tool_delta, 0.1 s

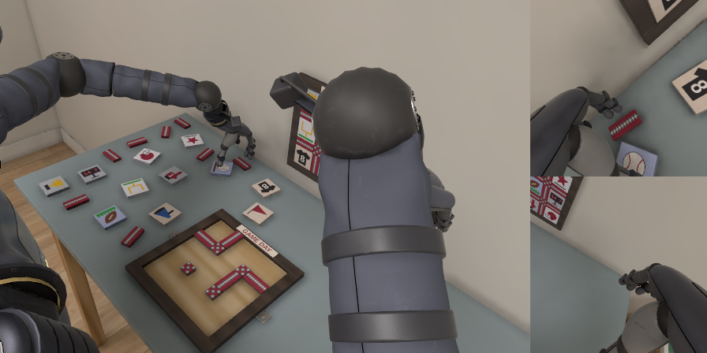R 153 343 335, 0 100 0, 78 0 62, 96, tips 15 -12 123, 21 106 124, 4 106 125, -13 107 122, -28 104 102. L -37 685 939, -10 99 -8, -76 -12 -64, 82, tips 15 2 125, 24 -96 126, 6 -95 126, -10 -40 66, -21 -39 60. Camera 721, 4 62 78, 100 -7 0

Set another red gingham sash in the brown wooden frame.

Rt500500500 L501499500501500500491t500493500i500508500m500508500r500500500l500500500
